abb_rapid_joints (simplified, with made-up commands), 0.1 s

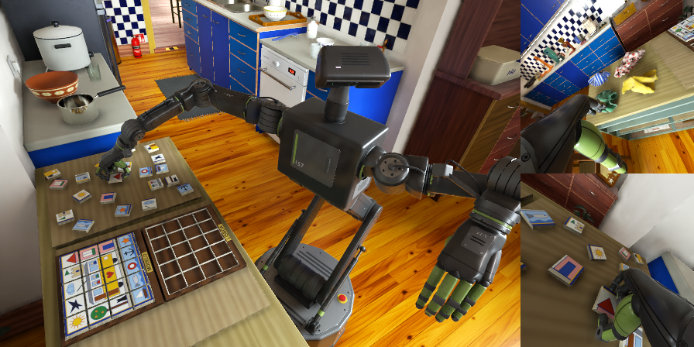R joints 102 82 -118 78 72 -44 40, 480 -619 22, -1 0 -100, 84 -54 -1, 27, tips 15 18 110, 16 76 111, 6 44 63, -10 41 57, -21 41 51. L joints 51 109 -15 115 106 -82 19, 326 429 311, 0 0 -100, -100 0 0, 96, tips 15 12 123, 21 -106 124, 4 -106 125, -13 -107 122, -28 -104 102. Torso joints 330. Base. Camera 797 399 813, -59 -52 -62, -68 73 4
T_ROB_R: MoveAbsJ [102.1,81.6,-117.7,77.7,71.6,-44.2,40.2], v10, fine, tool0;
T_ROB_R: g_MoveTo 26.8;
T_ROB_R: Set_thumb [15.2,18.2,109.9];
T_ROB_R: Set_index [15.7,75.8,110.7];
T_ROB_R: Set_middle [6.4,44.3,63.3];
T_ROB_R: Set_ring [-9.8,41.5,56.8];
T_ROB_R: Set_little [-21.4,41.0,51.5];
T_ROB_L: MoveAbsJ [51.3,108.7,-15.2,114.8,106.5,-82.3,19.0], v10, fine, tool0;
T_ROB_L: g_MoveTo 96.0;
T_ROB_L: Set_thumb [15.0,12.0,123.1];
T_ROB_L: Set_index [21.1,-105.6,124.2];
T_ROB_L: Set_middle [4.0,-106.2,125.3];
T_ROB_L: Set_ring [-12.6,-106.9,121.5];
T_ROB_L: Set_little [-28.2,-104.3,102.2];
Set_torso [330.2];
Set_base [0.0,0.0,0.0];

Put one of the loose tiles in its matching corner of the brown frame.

T_ROB_R: MoveAbsJ [104.4,82.5,-115.4,83.8,68.5,-49.6,43.1], v300, fine, tool0;
T_ROB_R: g_MoveTo 11.8;
T_ROB_R: Set_thumb [15.6,27.0,108.0];
T_ROB_R: Set_index [16.7,67.0,108.4];
T_ROB_R: Set_middle [6.4,44.7,62.6];
T_ROB_R: Set_ring [-9.9,41.5,56.6];
T_ROB_R: Set_little [-20.9,40.5,51.9];
